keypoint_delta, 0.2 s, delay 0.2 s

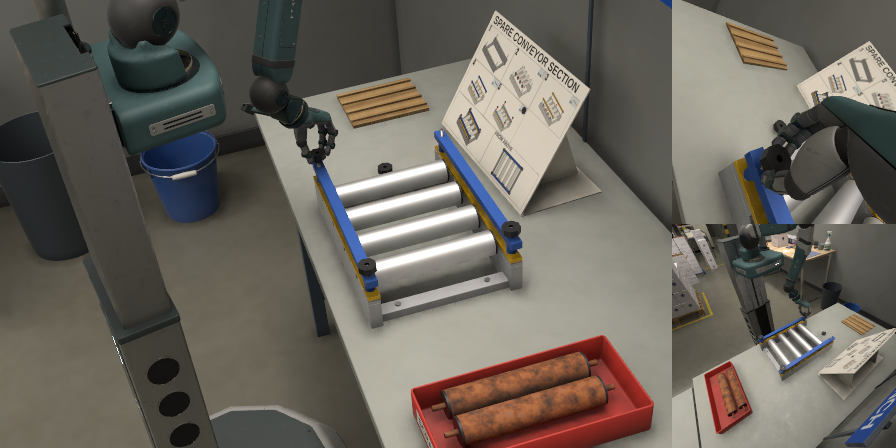R -169 1070 1664, 0 100 0, 67 0 74, 27, tips 15 27 124, 24 69 125, 7 68 125. Base. Camera 1220, -7 60 79, 99 12 0

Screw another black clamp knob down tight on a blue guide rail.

R500502500510499511490499490t502519494i499491497m500490497 B500500500
